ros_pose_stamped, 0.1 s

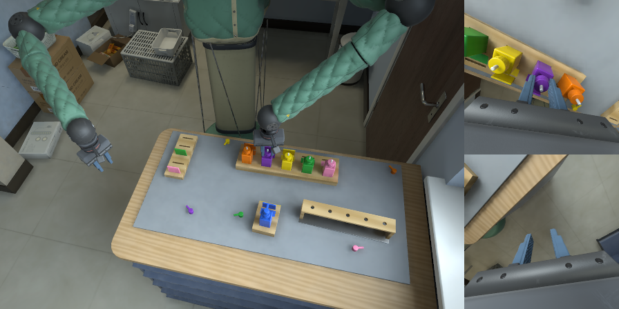R 693 -458 140, 0 0 -100, 80 -60 0, 36. L 626 172 115, -1 0 -100, 3 -100 0, 27. Base. Camera 1351 107 1159, -56 -6 -82, -3 100 -5
right_pose: {position: {x: 0.6933, y: -0.4585, z: 0.1397}, orientation: {x: 0.895, y: 0.445, z: 0.000, w: 0.001}}
right_gripper: {position: 0.0357}
left_pose: {position: {x: 0.6258, y: 0.1718, z: 0.1154}, orientation: {x: 1.000, y: 0.014, z: -0.003, w: 0.000}}
left_gripper: {position: 0.0265}
base: {forward: 0.0000, left: 0.0000, turn_left: 0.000}

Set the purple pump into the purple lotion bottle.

right_pose: {position: {x: 0.6935, y: -0.4585, z: 0.1402}, orientation: {x: 0.895, y: 0.445, z: 0.000, w: 0.001}}
left_pose: {position: {x: 0.6255, y: 0.1714, z: 0.1143}, orientation: {x: 0.973, y: -0.232, z: 0.001, w: 0.000}}
left_gripper: {position: 0.0208}
